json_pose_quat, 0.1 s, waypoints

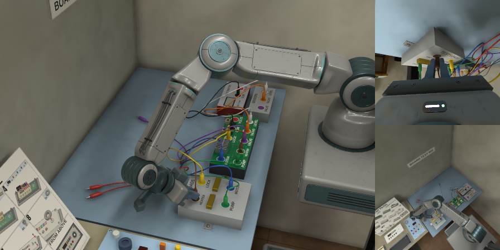R 448 215 64, -47 -55 -69, 76 -65 0, 11. Base. Camera 215 1172 1008, 21 -78 -58, -96 -26 1
{"arm": {"position": [0.448, 0.215, 0.064], "rotation": [0.167, 0.835, 0.385, -0.356], "gripper": 0.011}, "base": [0.000, 0.000, 0.000]}

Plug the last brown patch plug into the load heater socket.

{"arm": {"position": [0.448, 0.215, 0.053], "rotation": [0.164, 0.838, 0.385, -0.350], "gripper": 0.000}, "base": [0.000, 0.000, 0.001]}
